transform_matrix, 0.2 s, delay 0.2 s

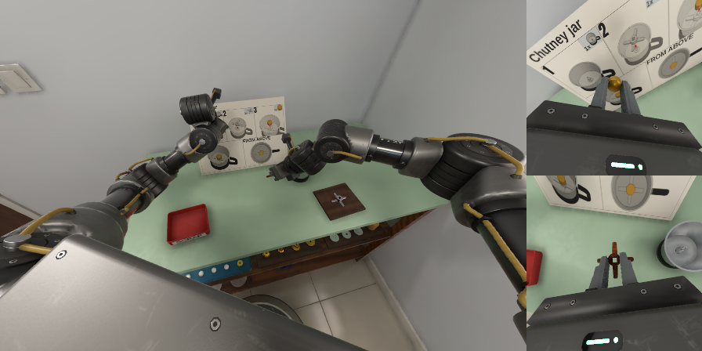R 560 118 133, 34 50 -80, 81 -59 -1, 20. L 629 374 225, 64 21 -74, -15 -91 -39, 22. Base. Head 18 49. Camera 124 24 621, 62 20 -75, 31 -95 0
right matrix: 0.473 0.811 0.345 0.560 0.642 -0.585 0.496 0.118 0.604 -0.013 -0.797 0.133; gripper: 0.020
left matrix: 0.753 -0.151 0.640 0.629 -0.361 -0.909 0.210 0.374 0.550 -0.390 -0.739 0.225; gripper: 0.022
base: 0.000 0.000 0.000
head: 0.314 0.854

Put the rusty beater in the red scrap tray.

right matrix: 0.363 0.893 0.266 0.471 0.689 -0.449 0.568 0.181 0.627 -0.023 -0.779 0.137; gripper: 0.000
left matrix: 0.753 -0.151 0.640 0.629 -0.361 -0.908 0.210 0.374 0.550 -0.390 -0.739 0.225; gripper: 0.000
